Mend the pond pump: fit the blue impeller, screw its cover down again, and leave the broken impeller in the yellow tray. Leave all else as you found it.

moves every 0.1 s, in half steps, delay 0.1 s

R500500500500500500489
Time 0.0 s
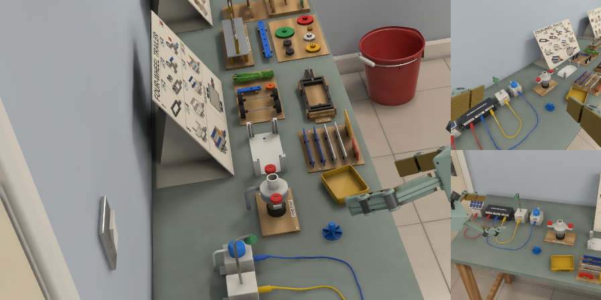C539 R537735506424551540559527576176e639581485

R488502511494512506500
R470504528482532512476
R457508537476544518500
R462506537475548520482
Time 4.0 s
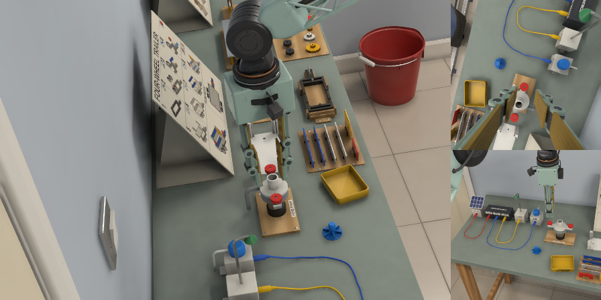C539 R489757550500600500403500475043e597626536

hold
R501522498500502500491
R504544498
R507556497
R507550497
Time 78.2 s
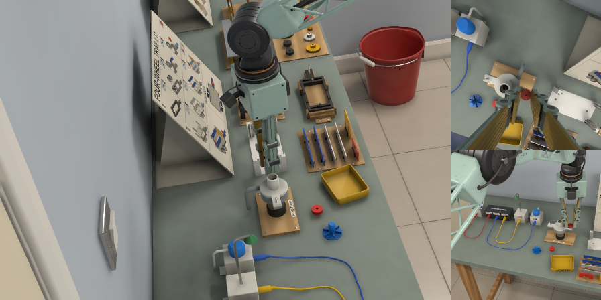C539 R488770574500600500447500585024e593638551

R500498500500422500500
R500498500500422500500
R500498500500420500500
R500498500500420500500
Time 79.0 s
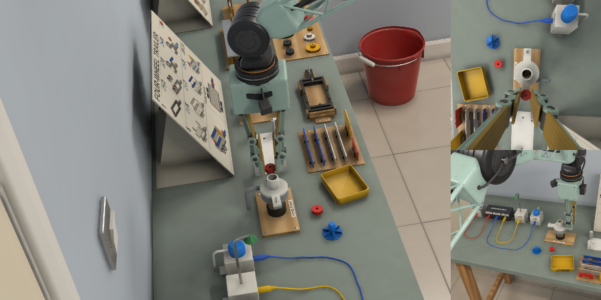C539 R488770574500600500402500478024e593638551

R500496500500420500500
R500496500500420500500
R500496500500422500500
R500496500500422500500
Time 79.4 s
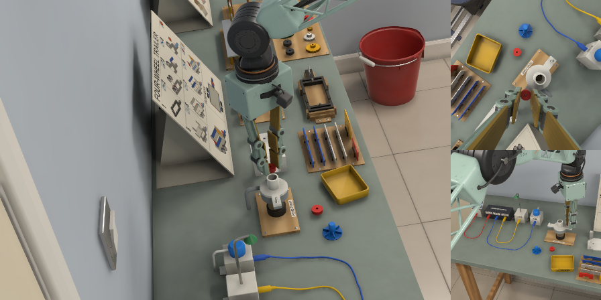C539 R488770574500600500428500431024e593638551

R500496500500422500500
R500494500500420500500
R500494500500420500500
R500494500498422499500
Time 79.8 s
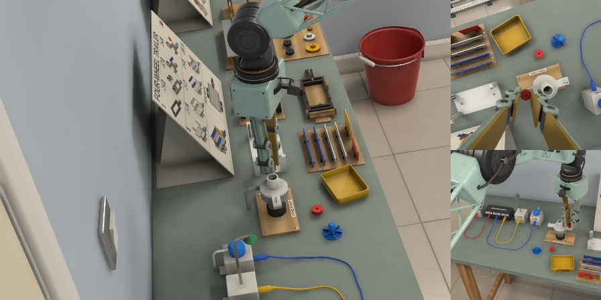C539 R488770574500600501489501401024e593637550

R500494500498422499500
R500494500499420502500
R500494500499420502500
R500494500500422500500
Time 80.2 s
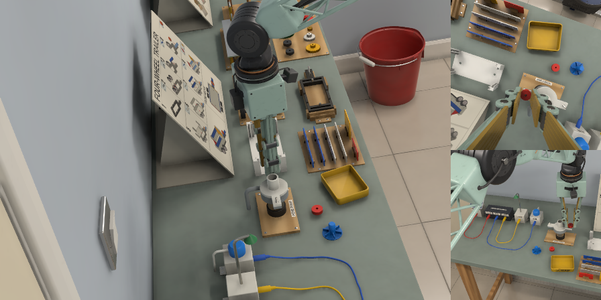C539 R488770574500600500542500409024e594637551

R500494500500422500500
R500494500500420500500
R500492500500420500500
R500492500500422500500
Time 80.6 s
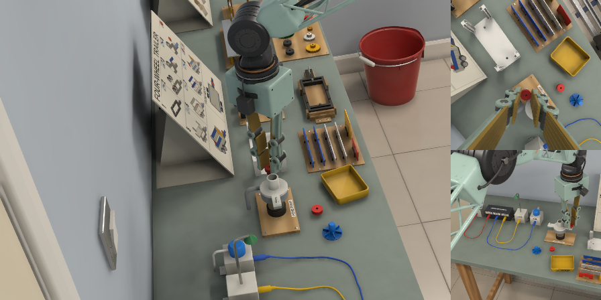C539 R488770574500600500587500450023e593637551

R500492500500422500500
R500492500500422500500
R500492500500422500500
R500492500500420500500
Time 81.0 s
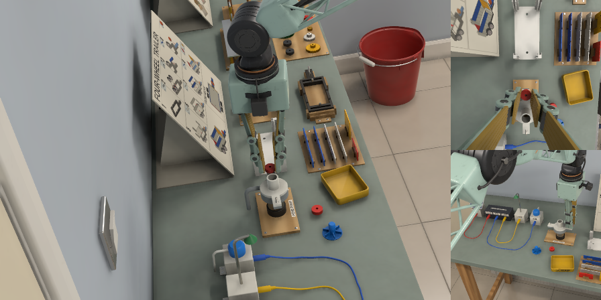C539 R488770574500600500600500509023e593638551

R500492500500420500500
R500492500500422500500
R500492500500422500500
R500492500499420502500
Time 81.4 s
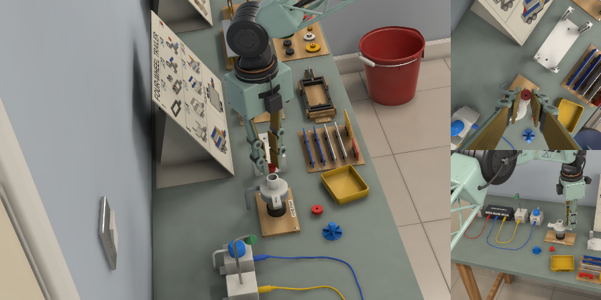C539 R488770574501600500570500571023e593638551

R500490500499424502500
R500490500500452500500
R500490500500484500500
hold
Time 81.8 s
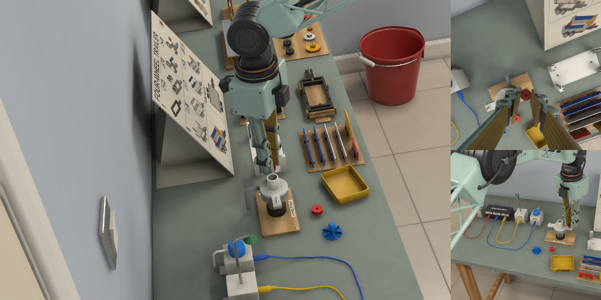C539 R488770574501600500539500592023e593638551

hold
R500490500500500500510
R500490500500500500506
hold
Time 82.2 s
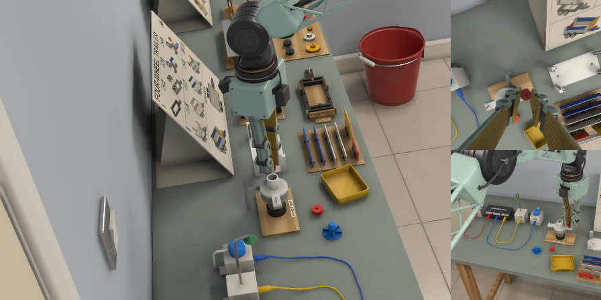C539 R488770574500600500539500592026e593637551

R503500499
hold
hold
R500502500500516500500
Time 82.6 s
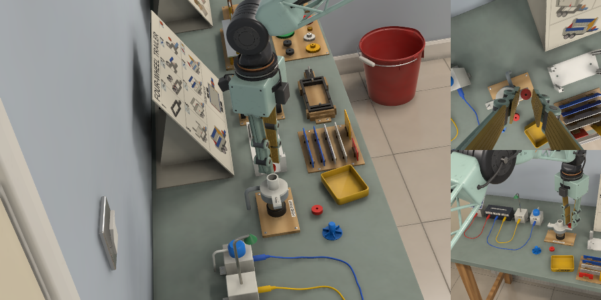C539 R488769574500600500540500592030e594637551

R500502500500548500500
R500502500500572500500
R500500500500578500500
R500502500500580500500
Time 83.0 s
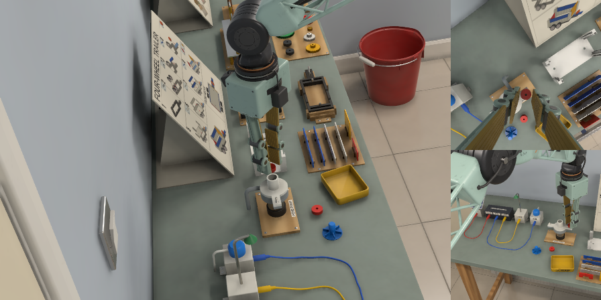C539 R488769574500600500572500569030e594637551

R500502500500580500500
R500500500500578500500
R501500498500578500500
R501500498500578500500
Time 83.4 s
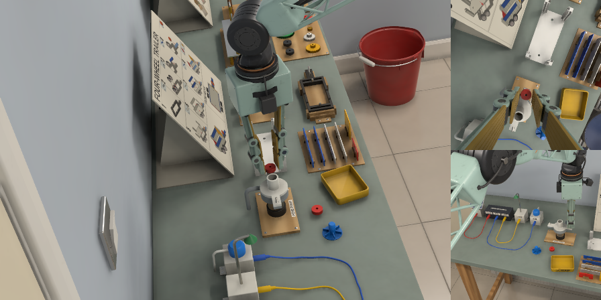C539 R488769574500600500600500507030e594637551

R500502500500578500500
R499502502501578498500
R500500500501580498500
R500500500500580500500
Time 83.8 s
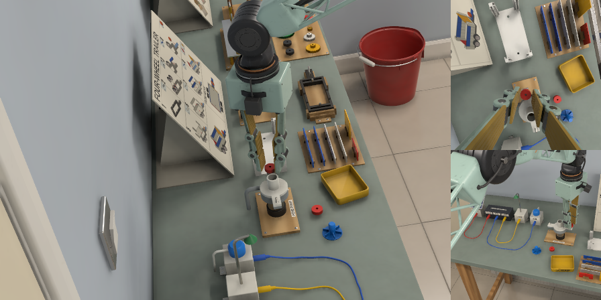C539 R488770574500600500585500447030e593638551

R500500500500578500500
R500502500500578500500
R500502500500578500500
R500500500500578500500
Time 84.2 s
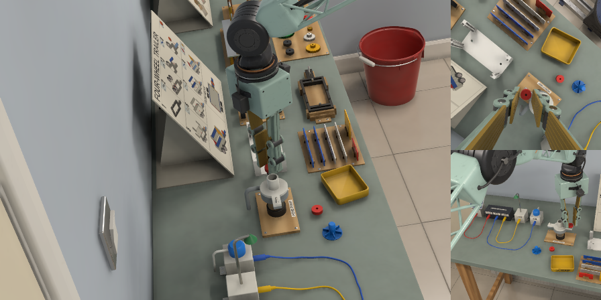C539 R488770574500600500539500408030e593638551

R500500500500578500500
R500502500500568500500
R500500500500538500500
hold
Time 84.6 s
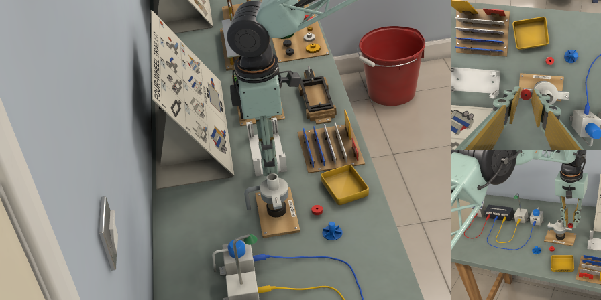C539 R488770574500600500494500400030e593638551

R500500500500500500500
R500500500500500500471
hold
hold
hold
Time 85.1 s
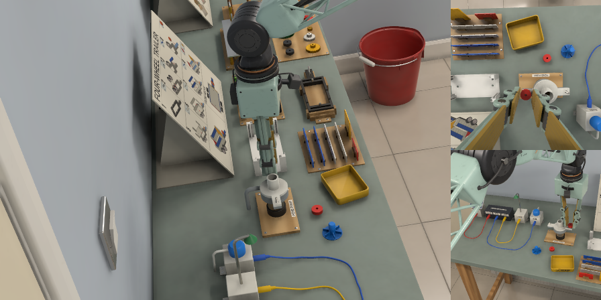C539 R488770574500600500492500400025e593638551

hold
hold
R500500500500490500500
R500498500500458500500
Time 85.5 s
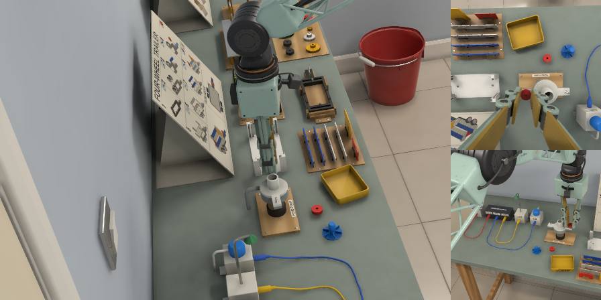C539 R488770574500600500493500400024e593638551

R500498500500432500500
R500498500500424500500
R500498500500422500500
R500498500500422500500
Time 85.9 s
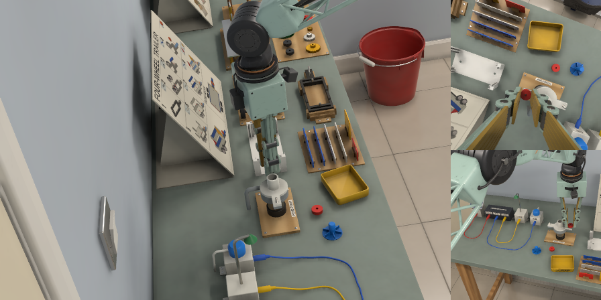C539 R488770574500600500550500413024e593638551

R500496500500422500500
R500496500500422500500
R500496500500422500500
R500496500500422500500
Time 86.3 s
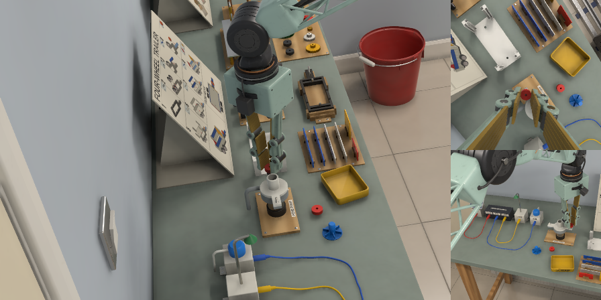C539 R488770574500600500591500458024e593638551

R500494500500422500500
R500494500500422500500
R500494500500422500500
R500494500500422500500
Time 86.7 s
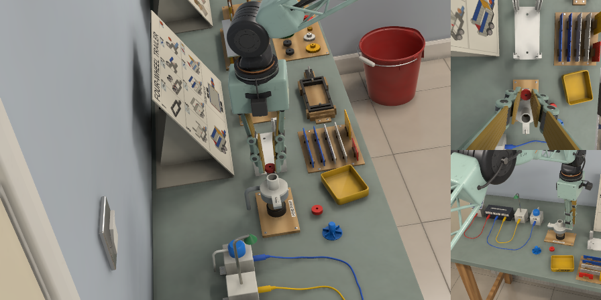C539 R488770574500600500600500510024e593638551

R500492500500422500500
R500492500500424500500
R500492500500422500500
R500492500500422500500
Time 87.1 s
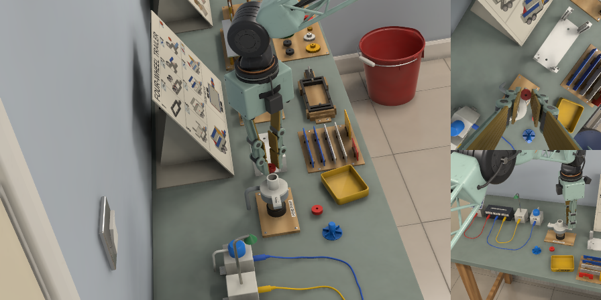C539 R488770574500600500571500571024e594637551

R500492500500428500500
R500502500498456499500
hold
hold
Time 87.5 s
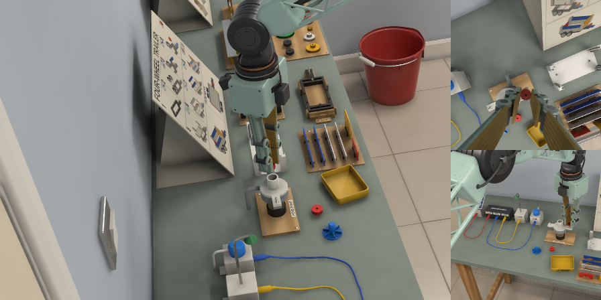C539 R488769574500600500542500591024e593637551

hold
R500484500
R506470499
R528462487500504500500
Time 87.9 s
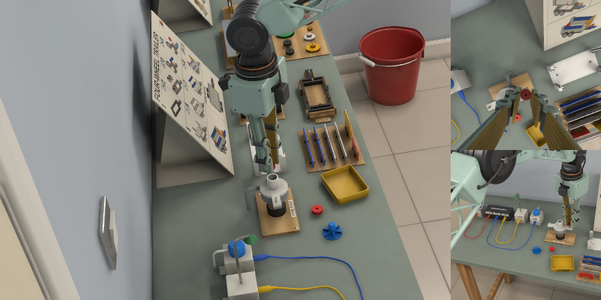C539 R488767574500600500543500590024e595635551

R552472474500508500500
R575486465501510498500
R585502460499510497500
R588518457499512497500
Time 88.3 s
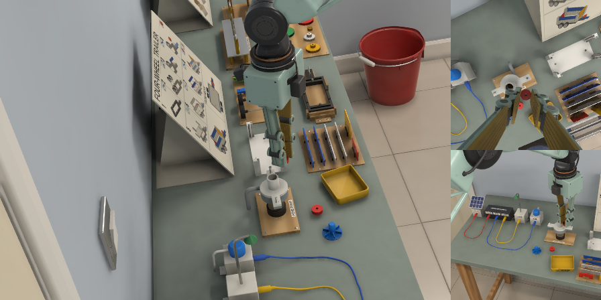C539 R503763567498600500549500587024e604617546

R587526458499512494500
R584536459499512494500
R577546462498512496500
R572558466498512496500
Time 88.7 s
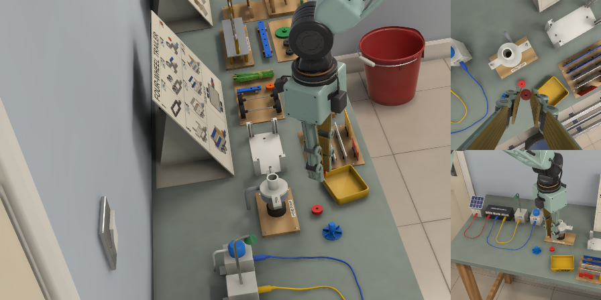C539 R520769559499600501556500583024e610608542

R562568471498510496500
R545574479499510497500
R528574487499508497500
R512558493499504497500
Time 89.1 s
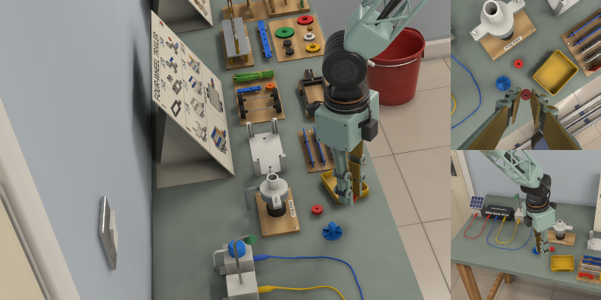C539 R532784553500600500563500578024e607611540

R501536498
R500512500
hold
hold
